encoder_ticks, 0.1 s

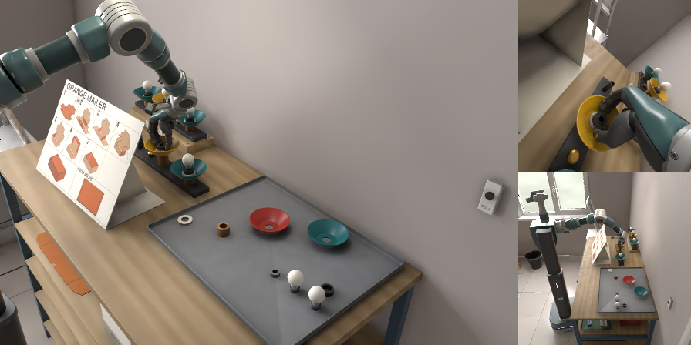R joints 45 122 -113 80 20 40 69, 97 -682 96, 0 0 -100, 99 -12 0, 39, tips 15 19 124, 24 74 125, 6 74 125, -10 39 65, -22 39 59. Torso joints 790. Base. Camera -927 173 787, 51 -68 -52, -79 -62 3
2559,3440,760,2956,2274,2508,2828,39,15,19,124,24,74,125,6,74,125,-10,39,65,-22,39,59,790,0,0,2048

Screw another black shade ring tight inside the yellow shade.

2570,3361,752,2796,2168,2747,2699,39,15,19,124,24,74,125,6,73,125,-10,40,65,-21,40,59,790,0,0,2048
